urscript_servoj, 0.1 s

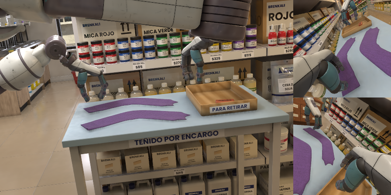R joints 85 59 -72 85 101 -56 -40, 764 -351 118, 0 0 -100, 56 83 0, 51, tips 21 22 153, 29 94 155, 6 94 154. L joints 46 31 -39 119 33 -80 18, 616 43 60, 0 0 -100, -84 55 0, 40, tips 22 -28 153, 30 -88 154, 6 -88 154. Torso joints 510. Base. Camera -362 -808 406, 82 50 -28, 49 -87 -9
servoj([1.4788, 1.0324, -1.2563, 1.4766, 1.7647, -0.9757, -0.6993]) # right
rq_move(146) # right
set_thumb([0.021, 0.022, 0.153]) # right
set_index([0.029, 0.094, 0.155]) # right
set_middle([0.006, 0.094, 0.154]) # right
servoj([0.7983, 0.5384, -0.6829, 2.0765, 0.5805, -1.3943, 0.3151]) # left
rq_move(170) # left
set_thumb([0.022, -0.028, 0.153]) # left
set_index([0.030, -0.088, 0.154]) # left
set_middle([0.006, -0.088, 0.154]) # left
set_torso([0.510])
set_base([0.000, 0.000, 0.0000])

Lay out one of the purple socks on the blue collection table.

servoj([1.4770, 0.9726, -1.2414, 1.4535, 1.8063, -1.0479, -0.8360]) # right
rq_move(145) # right
set_middle([0.006, 0.093, 0.154]) # right
set_index([0.030, -0.089, 0.155]) # left
set_middle([0.006, -0.089, 0.154]) # left
